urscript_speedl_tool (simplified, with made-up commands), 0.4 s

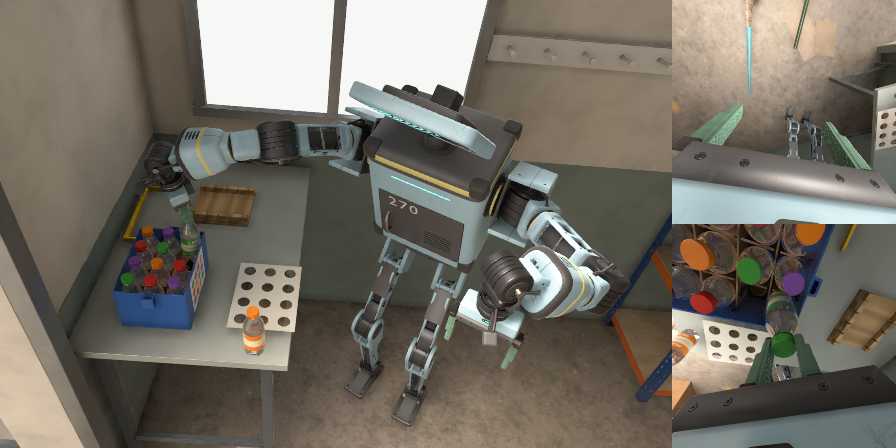R -349 1022 1154, 19 98 10, -45 0 89, 30. L 344 879 642, 0 100 0, -85 0 53, 110. Base. Camera 1255, 5 66 75, 100 -7 0

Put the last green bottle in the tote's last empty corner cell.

right: speedl(in_tool([0.029, -0.001, 0.134, 0.00, 0.00, 0.00]), a=5)
right: rq_move(205)
left: speedl(in_tool([0.000, 0.000, 0.000, 0.00, 0.00, 0.00]), a=5)
left: rq_move(0)
set_base([0.000, 0.000, 0.000])
